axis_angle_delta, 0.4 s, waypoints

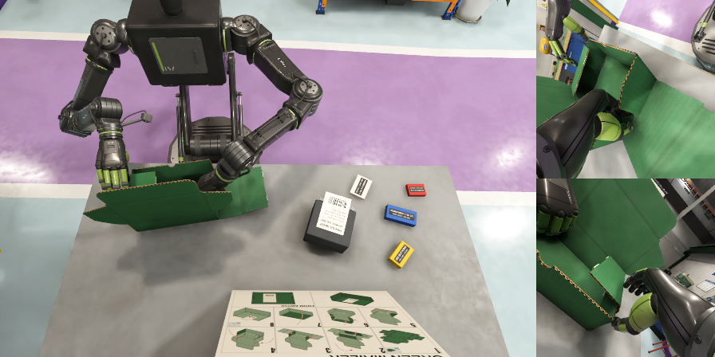R 520 -143 876, 50 -4 -87, 84 26 47, 60, tips 15 10 124, 21 86 125, 4 84 125, -13 84 121, -28 87 109. L 557 113 819, 34 8 -94, 15 98 14, 0, tips 16 -42 124, 19 -55 124, 5 -52 125, -12 -50 122, -27 -52 109. Base. Camera 922 244 1657, -46 3 -89, 5 100 2

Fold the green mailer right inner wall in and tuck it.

right position: -0.5 -0.1 -0.3; rotation: -0.33 0.94 -0.04 3.2; gripper: 7.3; thumb: 0.0 -0.7 0.0; index: 0.1 0.5 0.1; middle: 0.0 0.6 0.0; ring: 0.0 0.7 0.0; little: 0.0 0.5 -0.1
left position: 0.0 0.2 -1.0; rotation: 0.72 0.68 -0.09 0.8; gripper: 0.0; thumb: 0.3 -2.8 -1.3; index: 0.0 1.3 -0.5; middle: 0.0 0.7 -0.4; ring: 0.0 0.0 0.0; little: 0.0 -0.1 0.0
base: 0.0 0.0 0.0
